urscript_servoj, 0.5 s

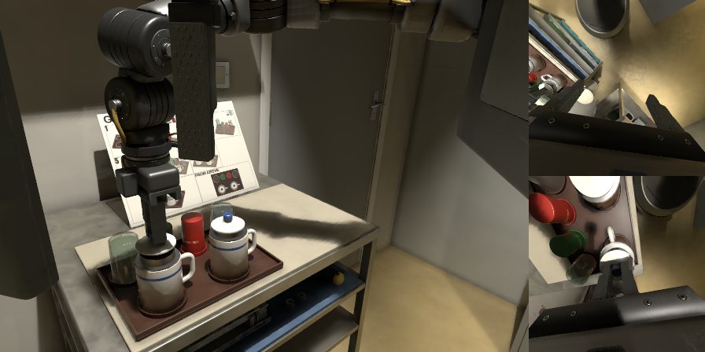R joints 93 4 -112 76 -69 9 109, 566 -65 155, 0 0 -100, -80 59 0, 17. L joints 138 37 -115 138 -66 29 -171, 372 240 388, 0 0 -100, 0 100 0, 110. Torso joints 870. Base. Camera 286 361 442, 22 -91 -36, -97 -24 2
servoj([1.6312, 0.0643, -1.9603, 1.3178, -1.2116, 0.1545, 1.9050]) # right
rq_move(217) # right
servoj([2.4087, 0.6465, -2.0142, 2.4060, -1.1442, 0.5065, -2.9906]) # left
rq_move(0) # left
set_torso([0.870])
set_base([0.000, 0.000, 0.0000])

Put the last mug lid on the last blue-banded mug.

servoj([1.6096, 0.0588, -1.9680, 1.3020, -1.1995, 0.1414, 1.8974]) # right
rq_move(254) # right
set_base([0.000, 0.000, -0.0002])
